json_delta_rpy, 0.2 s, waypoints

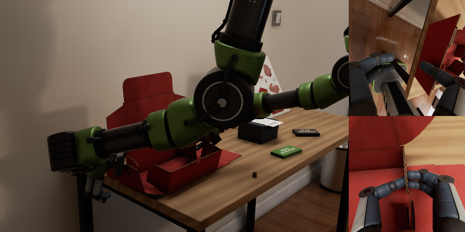R 554 -107 42, 72 3 -70, 5 -100 0, 0, tips 0 -7 127, 12 7 129, -12 7 132. L 483 264 59, 27 -45 -85, 17 -85 51, 48, tips 0 33 130, 12 -31 131, -12 -32 131. Base. Camera -264 811 501, 67 -69 -27, -72 -70 1

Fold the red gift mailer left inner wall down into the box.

{"right": {"position": {"x": -0.4, "y": 0.0, "z": -6.0}, "rotation": {"roll": 0.3, "pitch": 0.8, "yaw": 0.1}, "thumb": {"thumb_x": 0.0, "thumb_y": 14.1, "thumb_z": -8.1}, "index": {"index_x": 0.0, "index_y": -14.9, "index_z": -7.4}, "middle": {"middle_x": 0.0, "middle_y": -17.0, "middle_z": -14.5}}, "left": {"position": {"x": 2.4, "y": -38.3, "z": 7.5}, "rotation": {"roll": -1.8, "pitch": -0.5, "yaw": 0.0}, "thumb": {"thumb_x": 0.0, "thumb_y": 0.4, "thumb_z": 0.5}, "index": {"index_x": 0.0, "index_y": 0.4, "index_z": -0.1}}, "base": {"forward": -0.1, "left": 0.0, "turn_left": 0.0}}
